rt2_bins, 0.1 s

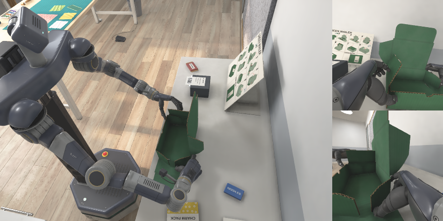R 631 -92 29, -28 65 -71, 64 68 37, 56, tips 25 -4 122, 18 91 126, 6 44 74, -10 40 66, -22 40 59. L 521 144 80, 47 -66 -58, -88 -28 -39, 70, tips 15 -4 124, 27 -88 126, 4 -89 125, -12 -90 122, -28 -92 108. Base. Camera 726 -608 973, -20 64 -74, 97 21 -8

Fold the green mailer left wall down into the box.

0 126 130 125 129 126 130 90 128 128 128 128 128 128 128 128 128 128 128 128 128 128 128 129 129 126 130 131 134 69 128 128 128 127 128 127 128 128 128 128 128 128 128 128 128 128 128 128
